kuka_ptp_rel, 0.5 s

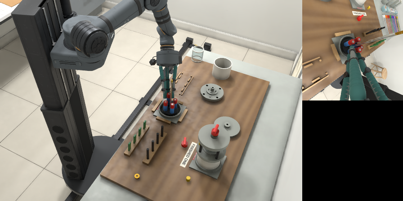R joints 58 -110 70 88 -57 71 52, 428 -27 86, 12 -69 -71, 13 -70 71, 22. Torso joints 909. Base. Camera 482 -1013 1070, -9 69 -72, 99 13 0

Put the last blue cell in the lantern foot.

PTP_REL {A1 -0.06, A2 0.07, A3 1.75, A4 -0.86, A5 -0.37, A6 -0.87, A7 1.43}
GRIP(19.6)
